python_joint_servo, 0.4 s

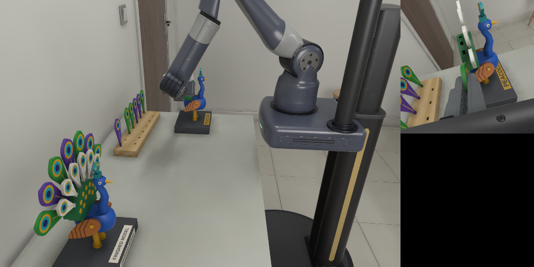R joints -16 54 95 -64 77 150, 465 -84 974, 0 -91 -41, -100 0 0, 5. Torso joints 576. Base. Camera 297 1065 1392, 8 -88 -46, -100 -9 0
arm.servo_j([-0.286, 0.939, 1.666, -1.111, 1.349, 2.613])
arm.gripper.move(0.005)
torso.move(0.576)
base.move(0.000, 0.000, 0.000)

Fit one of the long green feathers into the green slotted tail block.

arm.servo_j([-0.280, 0.941, 1.669, -1.118, 1.344, 2.615])
arm.gripper.move(0.006)
